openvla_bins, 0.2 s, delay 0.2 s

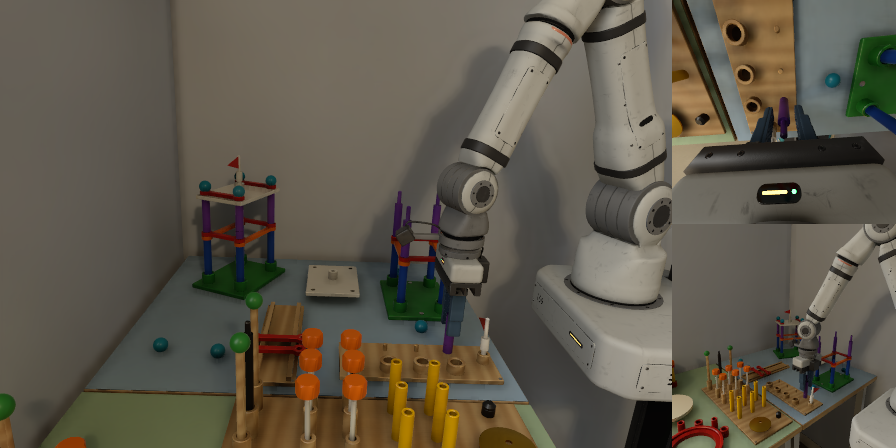R 187 160 799, -4 96 29, -1 -29 96, 30. Camera 433, 4 -96 -29

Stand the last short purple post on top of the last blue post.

128 128 128 128 128 128 0
